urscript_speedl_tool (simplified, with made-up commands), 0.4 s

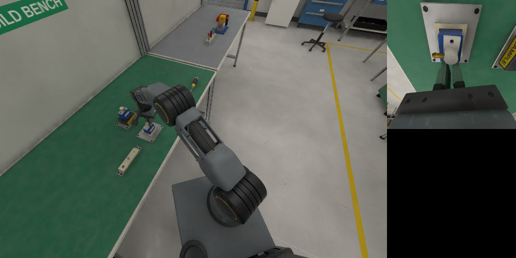R -250 662 522, 0 100 -1, -98 1 19, 8. Base. Camera 737, 0 82 57, 100 0 0

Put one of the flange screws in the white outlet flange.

speedl(in_tool([0.000, -0.001, 0.007, 0.00, 0.00, 0.00]), a=5)
rq_move(203)
set_base([0.000, 0.000, 0.000])
